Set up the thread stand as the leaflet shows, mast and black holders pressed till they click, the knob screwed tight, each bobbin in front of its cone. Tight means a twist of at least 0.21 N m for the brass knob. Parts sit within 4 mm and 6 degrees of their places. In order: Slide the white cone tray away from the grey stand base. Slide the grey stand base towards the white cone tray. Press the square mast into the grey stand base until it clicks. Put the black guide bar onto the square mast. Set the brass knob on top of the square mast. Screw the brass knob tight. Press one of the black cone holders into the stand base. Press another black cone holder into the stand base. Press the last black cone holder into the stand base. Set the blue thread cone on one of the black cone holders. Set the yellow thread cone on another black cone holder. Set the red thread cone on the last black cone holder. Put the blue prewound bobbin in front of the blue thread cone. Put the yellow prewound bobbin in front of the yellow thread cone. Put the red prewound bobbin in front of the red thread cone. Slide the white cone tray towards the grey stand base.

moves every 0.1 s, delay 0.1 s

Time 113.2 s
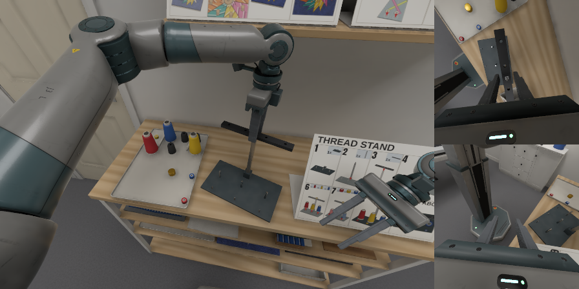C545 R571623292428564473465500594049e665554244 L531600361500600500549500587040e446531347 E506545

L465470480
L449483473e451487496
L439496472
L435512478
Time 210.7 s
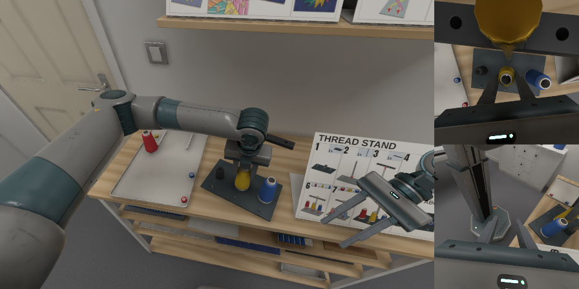C545 R572621293428564473465500594049e666554243 L524635348505598520597500475045e437569348 E506545

L499503499501500500516
hold
hold
hold
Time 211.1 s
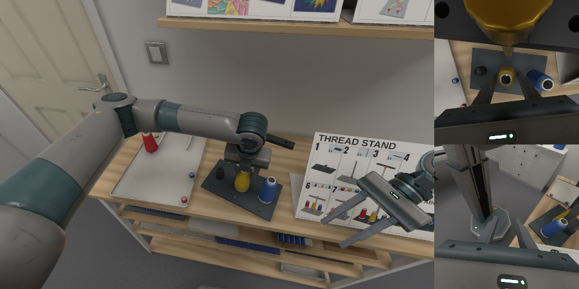C545 R572621293428564473465500594049e666554243 L524637348505598521597500475061e437570348 E506545

hold
hold
L498484499
L498468500
L494450502e494467504
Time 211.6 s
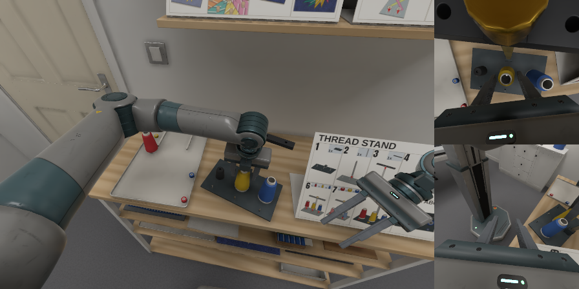C545 R572621293428564473465500594049e666554243 L524636348505598521597501475061e437569348 E506545

L487444505
L469452513
L452469522
L439486529
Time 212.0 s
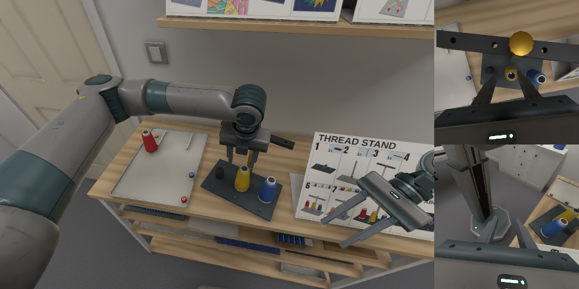C545 R571621293428564473465500594049e665554243 L518619351505598521597500475061e433559349 E506545

L434496531
L432501532e435499484
L432503532
L432504532
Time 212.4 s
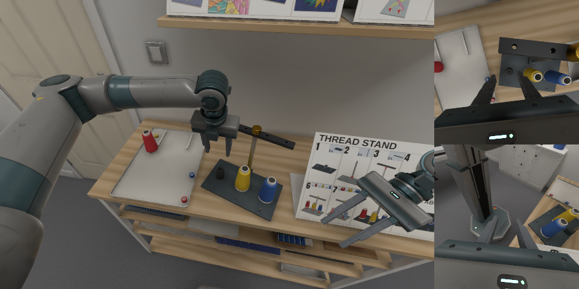C545 R572621293428564473465500594049e666554243 L498617361505598521597500475061e413557346 E506545

L432504532
L432505532
L432505532
L432504533e454501473
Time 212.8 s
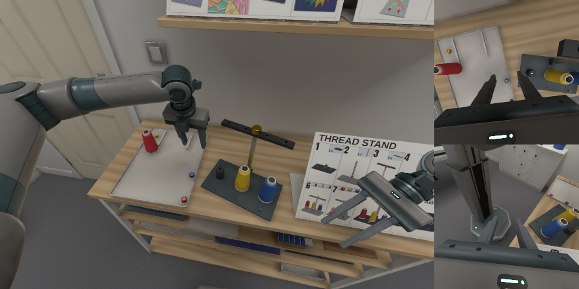C545 R572621293428564473465500594049e666554243 L477619372505598521597500475061e393558338 E506545

L432504532500500500500e459498474
L432504533
L431505532
L432504532
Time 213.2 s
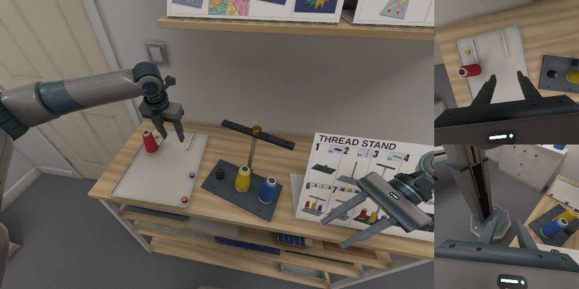C545 R572622293428564473465500594049e666554243 L455621382505598520597500475061e378558329 E506545

L433503532
L438504529
L445503526e485499486
Re499499502 L458502519e490497491
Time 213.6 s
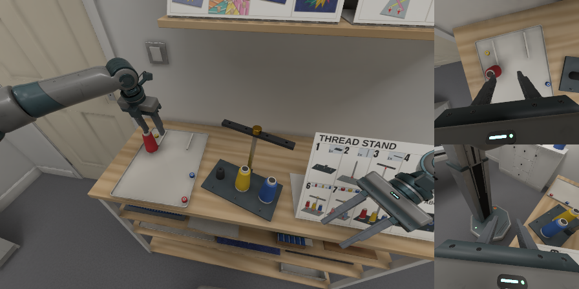C545 R572621293428564473465500594049e666554243 L435622393506598520597500475061e369559322 E506545

L471501513
L483503507
L493503503
L498504501
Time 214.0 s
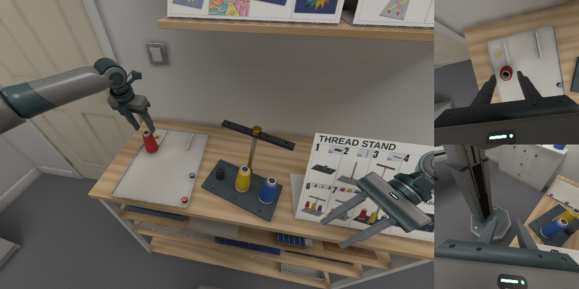C545 R572622293428564473465500594049e666554243 L425624397506598520597500475061e366559319 E506545

L499505499
hold
hold
hold
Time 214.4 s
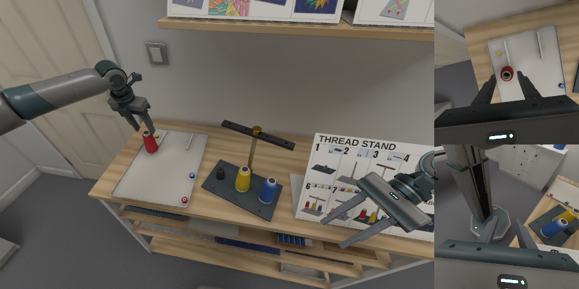C545 R572622293428564473465500594049e666554243 L425625398505598520597500475061e366560319 E506545

hold
L500499499
hold
L501499499
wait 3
L500509500
L500520500
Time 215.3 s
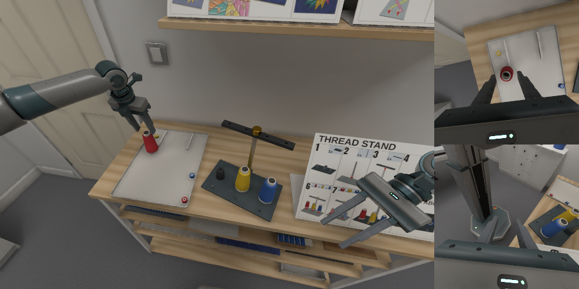C545 R572622293428564473465500594049e666554243 L425626398505598520597500475061e366560319 E506545

L499530500
L499532500
L499526499
L500518499
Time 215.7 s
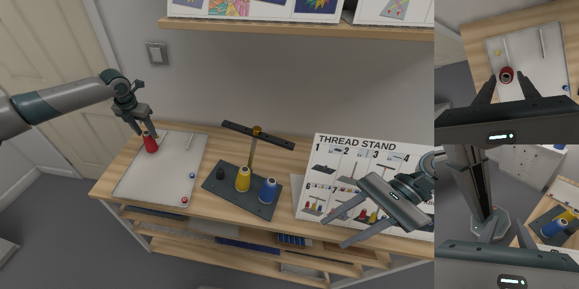C545 R572622293428564473465500594049e666554243 L425633398505598520597500475061e367563319 E506545

L500509499
L500504499
hold
L500500499500500500460
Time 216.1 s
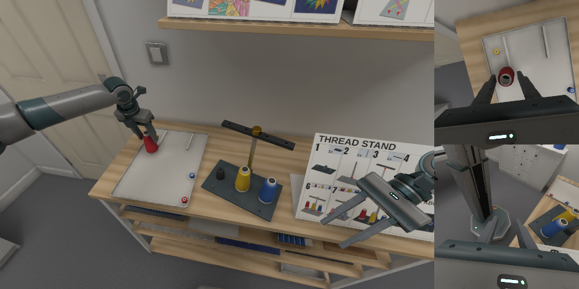C545 R572622293428564473465500594049e666554243 L425638398505598520597500475061e367565319 E506545

L500499499500500500460
L500499499500500500460
L499499499500500500490
L499499499500500500490
L499499499500500500490
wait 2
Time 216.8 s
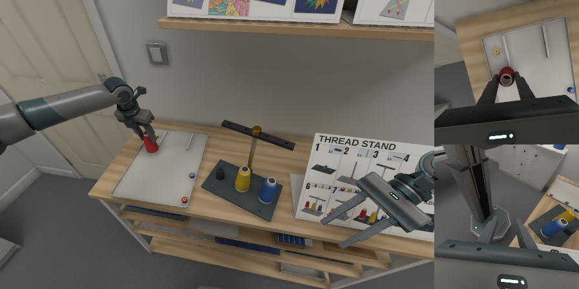C545 R572622293428564473465500594049e666554243 L425638398505598520597500475045e367566319 E506545

hold
hold
L500499499
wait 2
L508490493
L517481485
L532476473
L544478462e506491507
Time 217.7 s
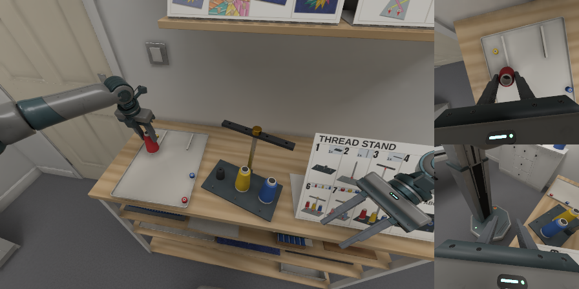C545 R572622293428564473465500594049e666554243 L427636396505598520597500475045e367565319 E506545

L553483455
L556486453
L558488453
L561488455
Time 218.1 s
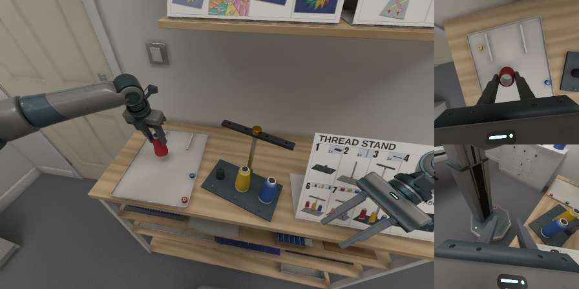C545 R572622293428564473465500593049e666554243 L442630384505598521597501475045e369562322 E506545

L563488459e536497528
L566488463
L568488468
L569488472
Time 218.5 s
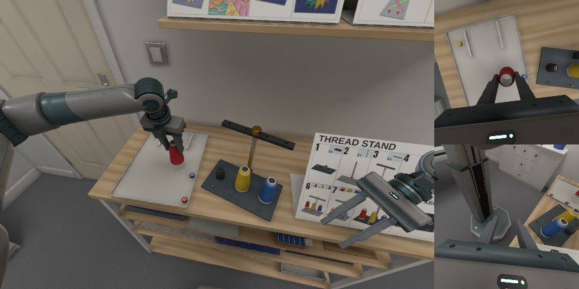C545 R572622293428564473465500593049e666554243 L463627371505598521597501475044e379562329 E506545

L570488476
L570488480
L566489485e565494527
Re500499502 L559490489
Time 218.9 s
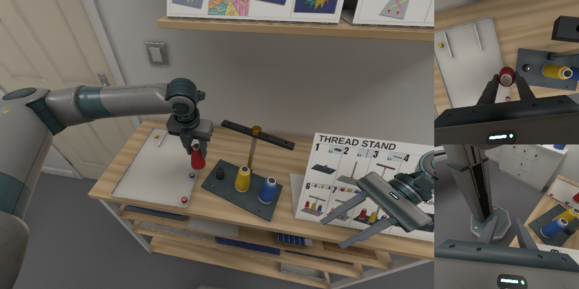C545 R572622293428564473465500593049e666554243 L485623363505598520597500475044e397562340 E506545

L545493492
L531494494
L516499496
L507502498
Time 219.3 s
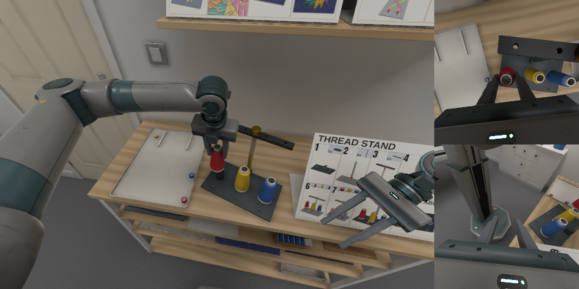C545 R572622293428564473465500594049e665554243 L501621360505598520597501475044e413559346 E506545

L501504499
L500504499
L499503499
hold
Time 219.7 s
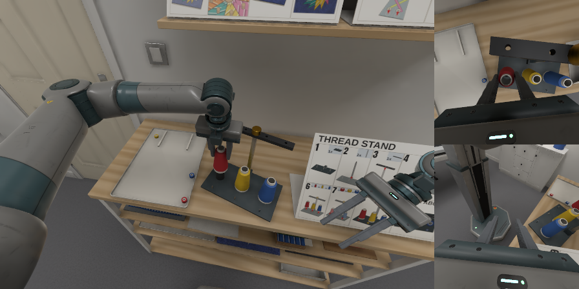C545 R572622293428564473465500593049e666554243 L503622360505598520597500475044e415560346 E506545

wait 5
L498499499
hold
hold
hold
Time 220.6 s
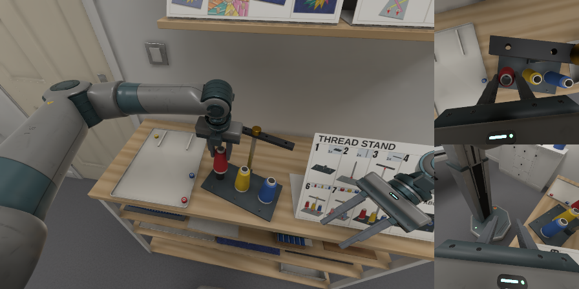C545 R572622293428564473465500594049e666554243 L503623360505598520597500475044e415561346 E506545

L498510500
L497522500
L497532500
L498534499
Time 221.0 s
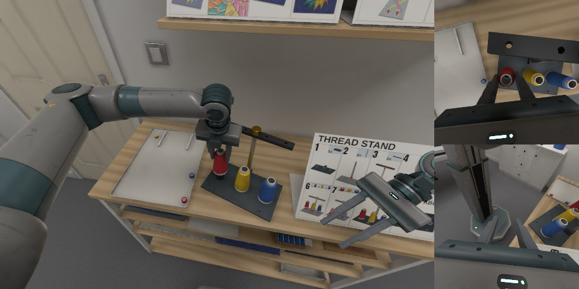C545 R572622293428564473465500594049e666554243 L503627360505598520597500475044e415562346 E506545

L499528499
L499521499
hold
L499505499500500499516
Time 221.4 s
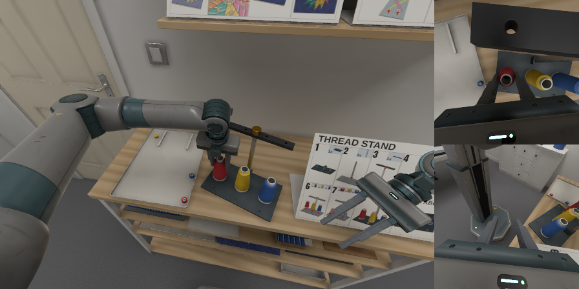C545 R572622293428564473465500594049e666554243 L503636360505598520597500475044e414569345 E506545

hold
hold
hold
hold
hold
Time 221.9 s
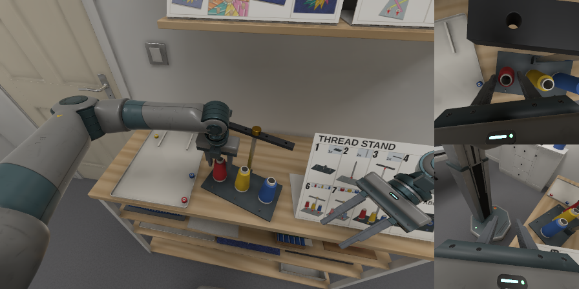C545 R572622293428564473465500594049e666554243 L503637360506598520597499475060e414570345 E506545

L499485499
L499471499
L499455499
L497449499500502501497
L493455499500507501500
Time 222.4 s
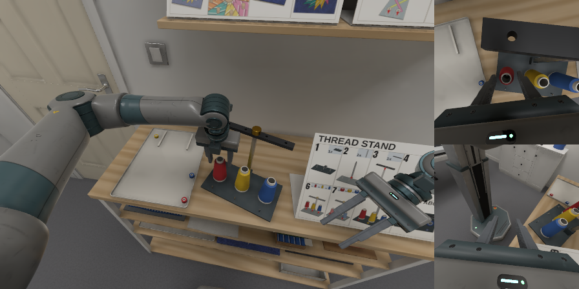C545 R572622293428564473465500594049e666554243 L503630360506598520597499475060e414566345 E506545

L487468499499514502495
L483485500498519503500
L480498500497522503497
L479505500497523503500
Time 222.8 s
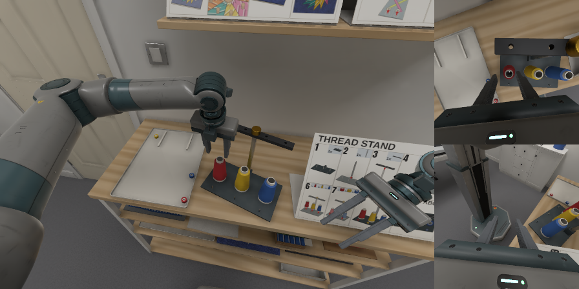C545 R572622293428564473465500594049e666554243 L500618360506598519593501463054e411559345 E506545

L479508499497524503500e482499494
L479509499498524504500
L479510499498524504495
L479510500498524503500
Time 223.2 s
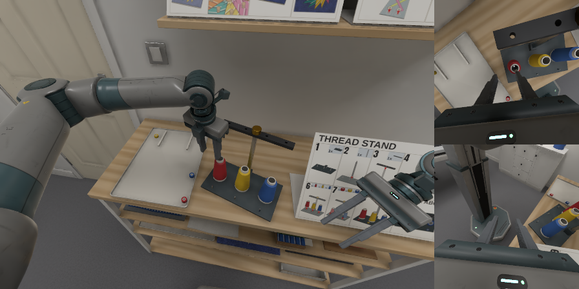C545 R572622293428564473465500594049e666554243 L494620360507599514582502443051e405558343 E506545

L479510500497524503497
L478510499497524503500
L478510499498523503497
L479510499498523503500
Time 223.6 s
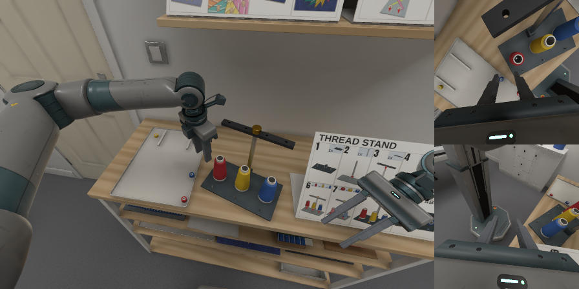C545 R572621293428564473465500594049e666554243 L487623360506599509561503421043e399559341 E506545

L479510500498523503497
L479510500498524503500
L478511500497524504500
L479516499497524504500
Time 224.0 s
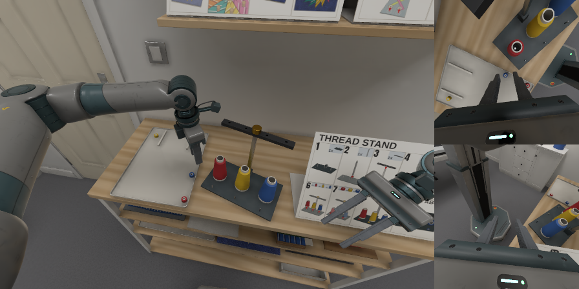C545 R572621293428564473465500594049e666554243 L481627360505600505538503408037e394560339 E506545

L481522499498523504497e494506496
L485530499498521503500
L489535500499518502500
L493533499499513501500
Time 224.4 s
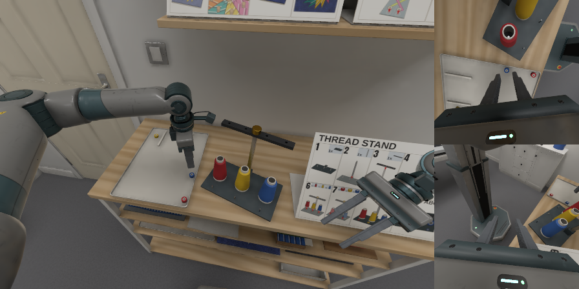C545 R572622293428564473465500594049e666554243 L475634361501600501513501401034e392563337 E506545

L496526499499508501500
L498516499
L498511499
L499507499
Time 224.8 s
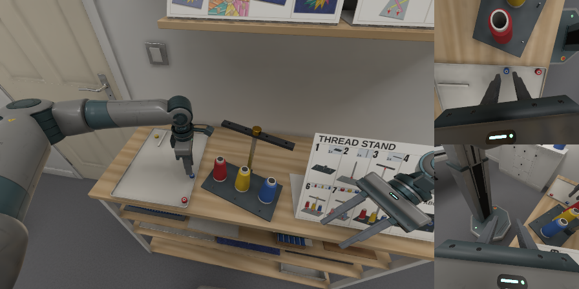C545 R572622293428564473465500594049e666554243 L473644361500600500501500400034e392568337 E506545

L499505499
hold
hold
hold
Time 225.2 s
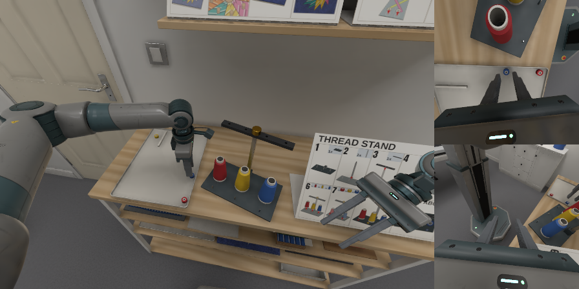C545 R572622293428564473465500594049e666554243 L473646361500600500501500400034e392569337 E506545

hold
L499507499
L498515500
L498522500
L498523500
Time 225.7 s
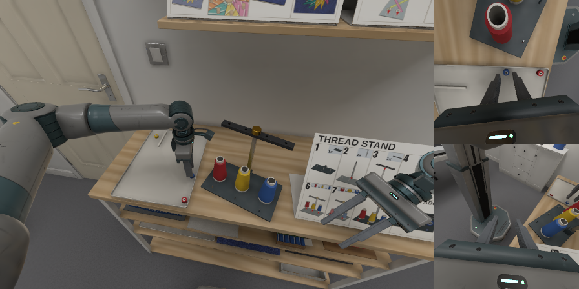C545 R572622293428564473465500594049e666554243 L473648361500600500501500400034e392570337 E506545

L499518500
L499513499
hold
L499503499
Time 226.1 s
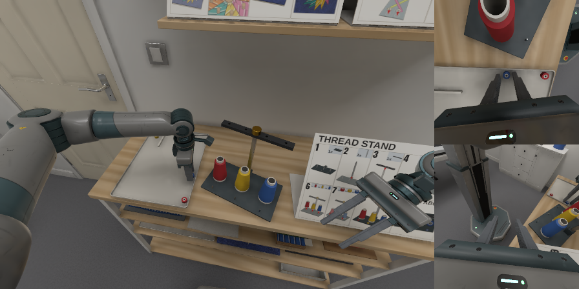C545 R572622293428564473465500594049e666554243 L473654361500600500501500400034e393574336 E506545

hold
L499500499501500500466
hold
hold
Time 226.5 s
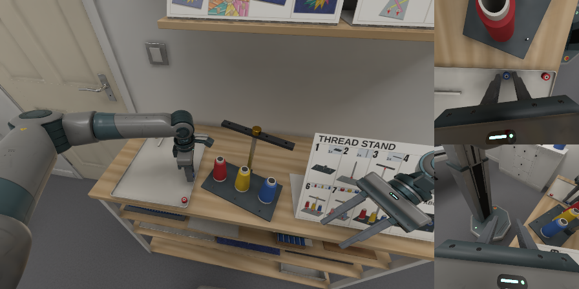C545 R572622293428564473465500594049e666554243 L473655361500600500501500400026e393574336 E506545

hold
hold
hold
L502485497500499500500
L507472493500496500500e504486505
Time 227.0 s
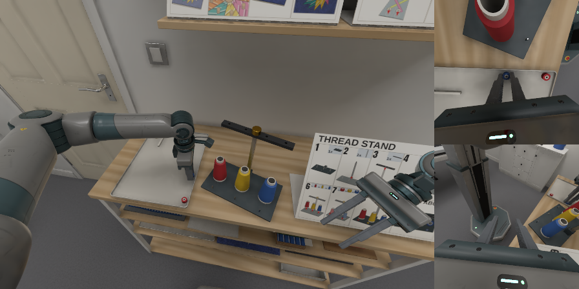C545 R572622293428564473465500594049e666554243 L473655361500600500501500400019e393574336 E506545

L520466484500490500500e514484510
L533471473500483500500e523490513
L543482465499478500500e533500515
L548491462500475500500e541505516
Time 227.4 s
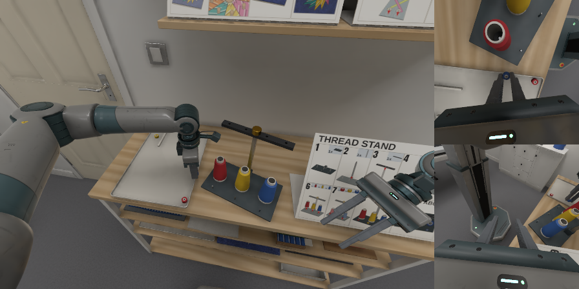C545 R572622293428564473465500593049e666554243 L480646355500600501513501401019e396570338 E506545

L549498460499474500500
L550501459500474500500
L549502459500474499500
L550501460500475499500
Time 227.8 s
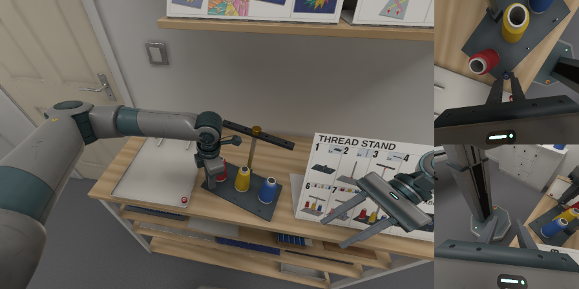C545 R572622293428564473465500593049e666554243 L496645343499600501541501409019e409572343 E506545

L549501460500475499500
L550502460499475499500
L550502460500474499500
L550501460500474499500
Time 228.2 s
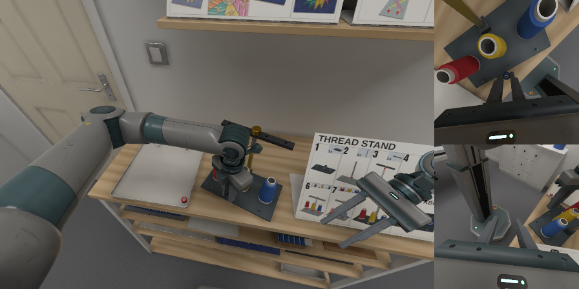C545 R572622293428564473465500593049e666554243 L512646330500600500565500424019e426578346 E506545

L547501462500475500500
L543501465500478500500
L533501472500483500500
L523500480500488499500
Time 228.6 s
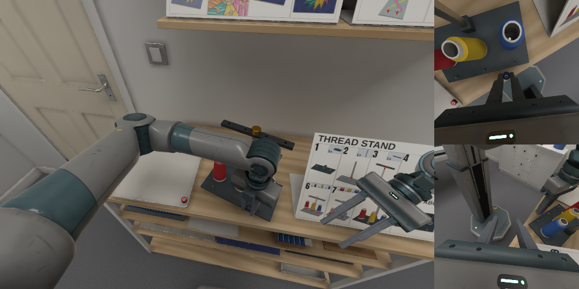C545 R572622293428564473465500593049e665554244 L527646319499600500583501444019e445583345 E506545

L512499488500493499500
L505499494
hold
hold
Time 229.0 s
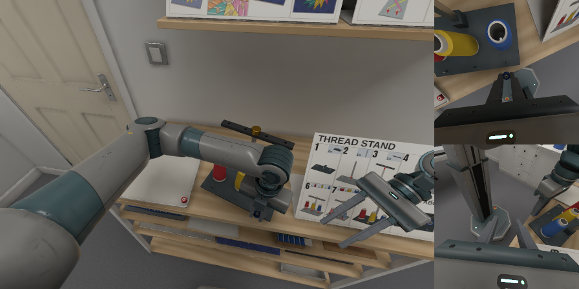C545 R571622293428564473465500594049e665554244 L532646315500600500587500451019e452585344 E506545

hold
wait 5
L504500508
L509500517
L511499520
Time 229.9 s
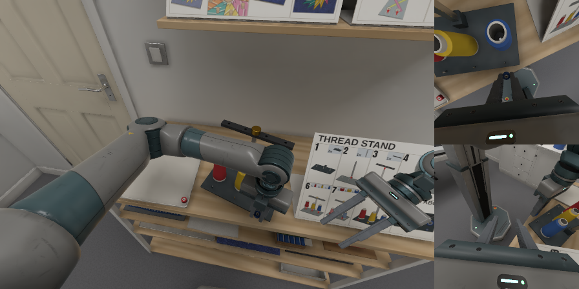C545 R571622293428564473465500594049e665554244 L532647315500600500587500451019e452585344 E506545

L510500518
L506504511
L502509505e502501499
L500511501
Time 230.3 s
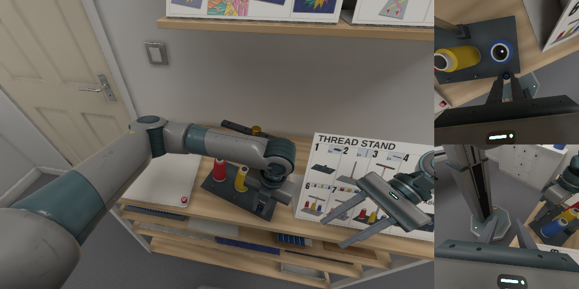C545 R571622293428564473465500594049e665554244 L535647321500600500587500451019e454584344 E506545

L499509500
L499506499
hold
hold
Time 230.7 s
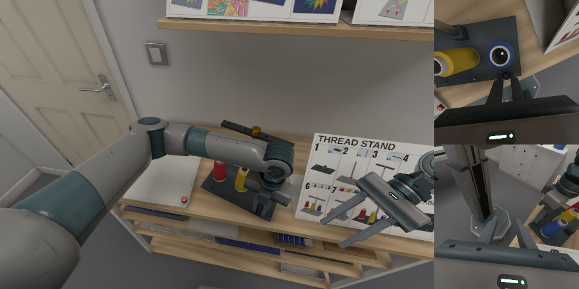C545 R571622293428564473465500594049e665554244 L536650322500600500587500450019e454586343 E506545

hold
hold
L499503499
L499507499
L499508500
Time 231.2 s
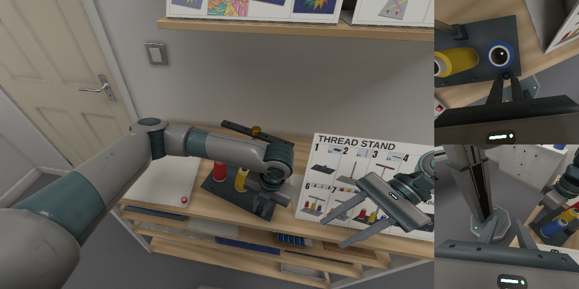C545 R571622293428564473465500594049e665554244 L536651322500600500587500451019e454586343 E506545

L499507500
L499504500
L499502499500500500513
hold
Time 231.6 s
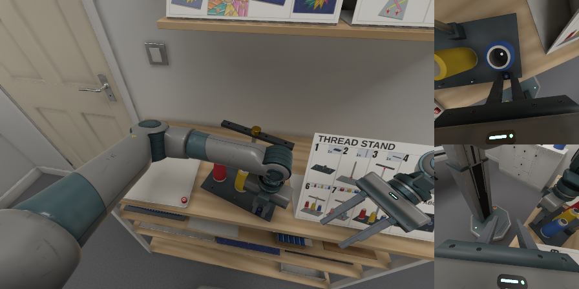C545 R571622293428564473465500594049e665554244 L536654322500600500587500451020e454587343 E506545

hold
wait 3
L499485500
L495472501
L479468509501503500500
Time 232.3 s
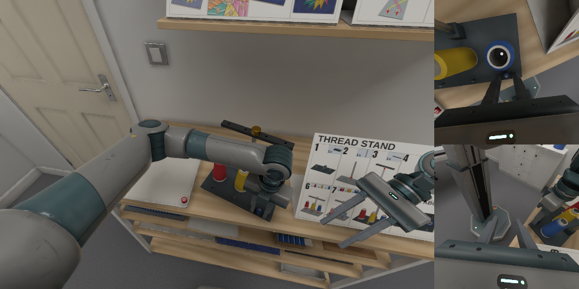C545 R571622293428564473465500594049e665554244 L536652322500600500587500450032e454587343 E506545

L460474517500506500500
L444484524500509500500
L437491528500510500500
L435496530500510500500
